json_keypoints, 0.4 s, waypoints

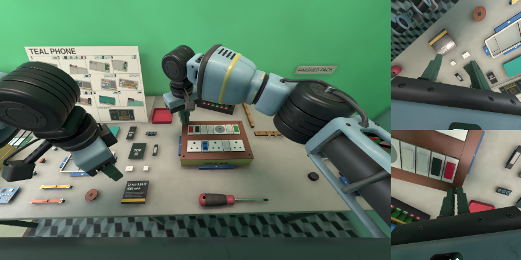R 567 40 75, 1 0 -100, -52 86 -1, 7. L 356 209 125, 0 1 -100, 73 68 0, 55. Base. Head 0 50. Camera 204 0 448, 64 0 -77, 0 -100 0
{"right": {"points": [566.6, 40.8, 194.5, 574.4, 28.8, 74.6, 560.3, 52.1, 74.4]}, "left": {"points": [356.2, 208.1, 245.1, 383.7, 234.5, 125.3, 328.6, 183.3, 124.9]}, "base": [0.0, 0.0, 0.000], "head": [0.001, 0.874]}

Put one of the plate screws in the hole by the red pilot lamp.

{"right": {"points": [566.8, 40.7, 186.2, 572.7, 31.7, 66.2, 562.2, 49.1, 66.1]}, "left": {"points": [356.1, 208.3, 244.9, 383.6, 234.7, 125.1, 328.6, 183.5, 124.8]}, "head": [0.003, 0.873]}
